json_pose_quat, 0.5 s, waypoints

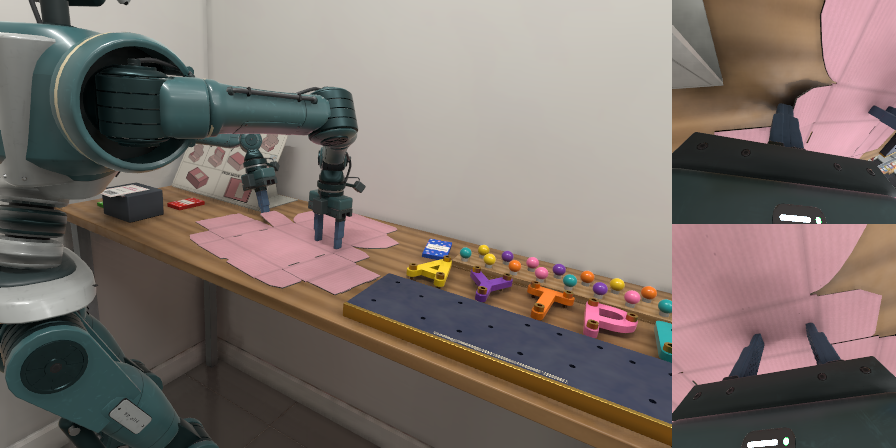R 557 -101 15, 0 0 -100, -1 -100 0, 60. L 557 160 22, 0 -37 -93, 0 -93 37, 0. Base. Camera -203 -842 408, 69 65 -31, 70 -71 7
{"right": {"position": [0.557, -0.101, 0.015], "rotation": [0.000, 1.000, -0.003, 0.002], "gripper": 0.060}, "left": {"position": [0.557, 0.160, 0.022], "rotation": [0.190, 0.982, 0.002, -0.003], "gripper": 0.000}, "base": [0.000, 0.000, 0.000]}

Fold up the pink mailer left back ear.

{"right": {"position": [0.556, -0.101, 0.003], "rotation": [0.001, 1.000, -0.002, 0.001]}, "left": {"position": [0.557, 0.111, 0.055], "rotation": [0.241, 0.971, 0.001, -0.003]}}
